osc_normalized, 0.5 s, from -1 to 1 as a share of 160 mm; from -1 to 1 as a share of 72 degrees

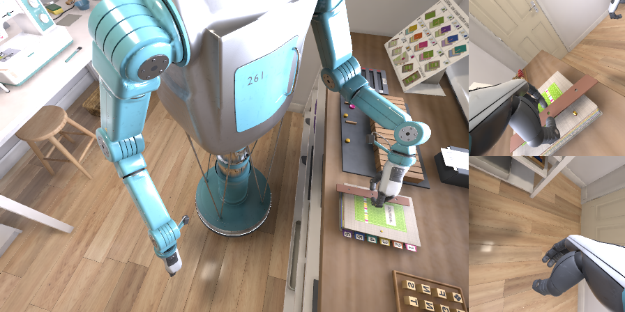R 144 -444 619, -51 -21 -84, 86 -24 -46, 40, tips 15 19 125, 21 74 125, 4 75 126. L 488 166 809, 1 -1 -100, -55 84 -1, 13, tips 17 -27 107, 18 -65 108, 6 -44 65. Base. Camera 396 -347 1464, -41 37 -84, 67 74 0

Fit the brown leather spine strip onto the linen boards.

[0.000, 0.000, 0.000, 0.000, 0.000, 0.000, 0.16, 0.000, 0.000, 0.000, 0.000, 0.000, 0.000, 0.000, 0.000, 0.000, -0.002, 0.038, 0.002, -0.003, 0.007, 0.000, 1.00, 0.000, 0.000, 0.000, 0.000, 0.000, 0.000, 0.000, 0.000, 0.000, 0.000, 0.000, 0.000]
